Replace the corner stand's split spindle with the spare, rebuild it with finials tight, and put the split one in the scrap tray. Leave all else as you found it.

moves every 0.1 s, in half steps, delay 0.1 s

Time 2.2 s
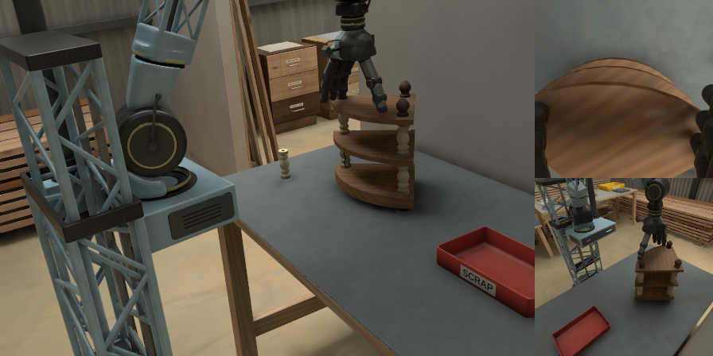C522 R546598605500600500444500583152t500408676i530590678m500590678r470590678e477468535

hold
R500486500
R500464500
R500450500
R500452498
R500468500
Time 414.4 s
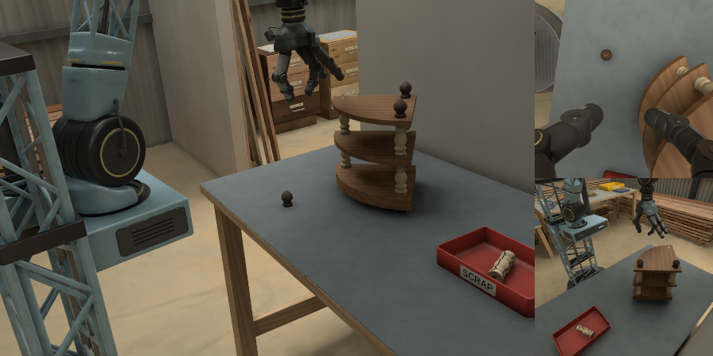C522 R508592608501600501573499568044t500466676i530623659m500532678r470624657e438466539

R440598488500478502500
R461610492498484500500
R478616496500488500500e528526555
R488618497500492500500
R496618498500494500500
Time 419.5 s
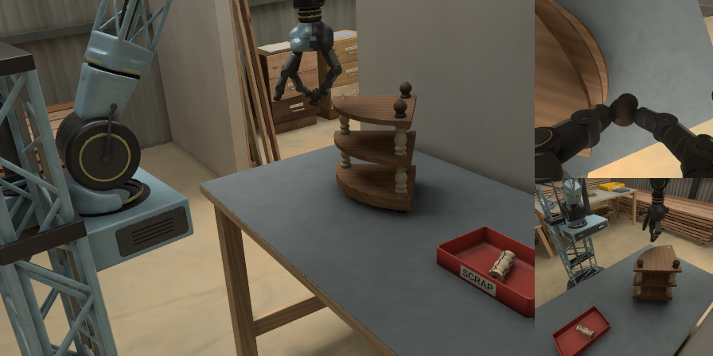C522 R523592620500600500400500500021t500476675i530598675m500520677r470595676e461473535

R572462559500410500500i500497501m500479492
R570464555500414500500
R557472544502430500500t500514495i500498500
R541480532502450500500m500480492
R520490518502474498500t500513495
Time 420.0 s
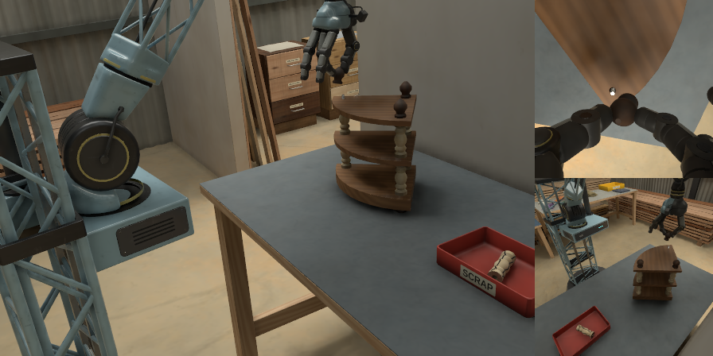C522 R539583632500600500421499439021t500476675i530595676m500521677r470595676e477483540

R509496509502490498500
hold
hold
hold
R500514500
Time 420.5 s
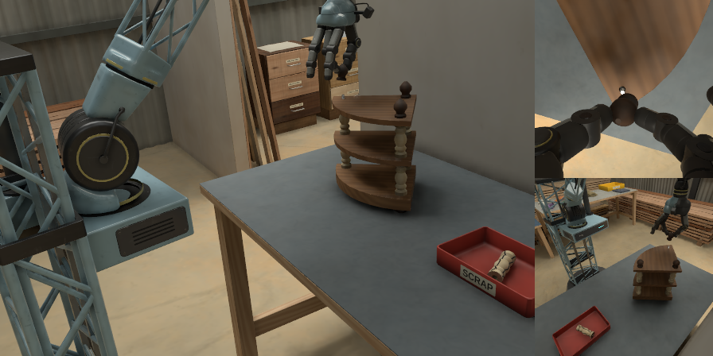C522 R542582634500600500429500430021t500476675i530594676m500521677r470595676e480485541

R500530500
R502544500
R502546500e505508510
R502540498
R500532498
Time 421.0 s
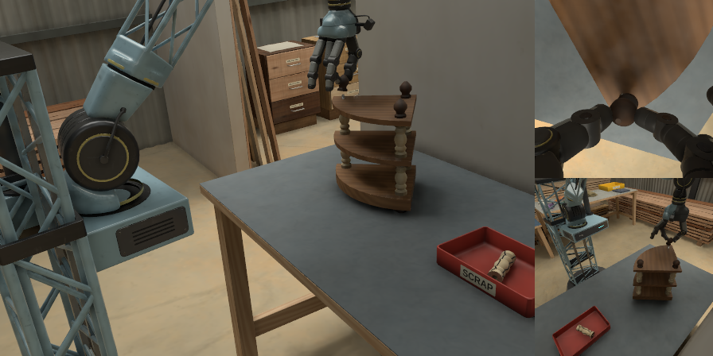C522 R542590634500600500429500430021t500476675i530594676m500521677r470594676e482487542

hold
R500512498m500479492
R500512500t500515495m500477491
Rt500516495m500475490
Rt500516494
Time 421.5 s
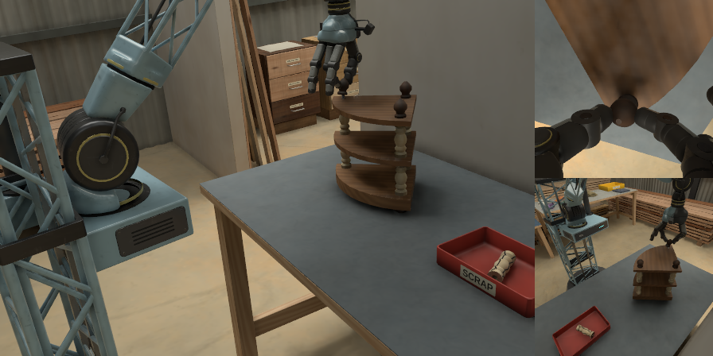C522 R542592634501600501429501430021t500477675i530594676m500521677r470595676e482487542

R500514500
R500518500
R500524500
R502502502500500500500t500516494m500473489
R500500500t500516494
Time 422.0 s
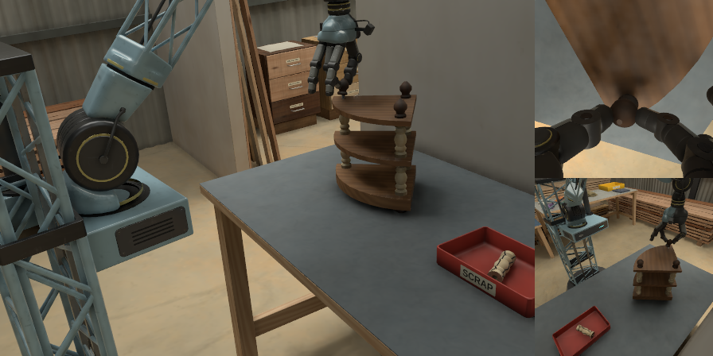C522 R542592634501600501429502430021t500477674i530594676m500521677r470594676e482487542

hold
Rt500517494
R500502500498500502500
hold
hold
